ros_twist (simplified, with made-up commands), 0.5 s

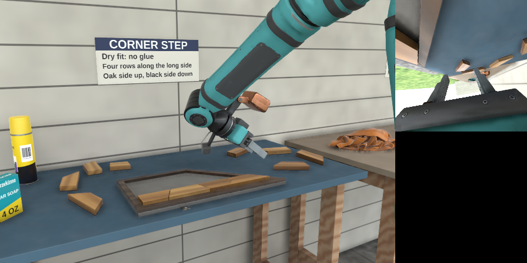R 582 145 71, 19 -76 -63, 97 25 0, 58. Camera -312 429 325, 97 -12 -20, -12 -99 -1

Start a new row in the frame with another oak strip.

twist: {linear: {x: 0.237, y: -0.152, z: -0.003}, angular: {x: 0.01, y: 0.00, z: -0.20}}
gripper: {position: 0.058}
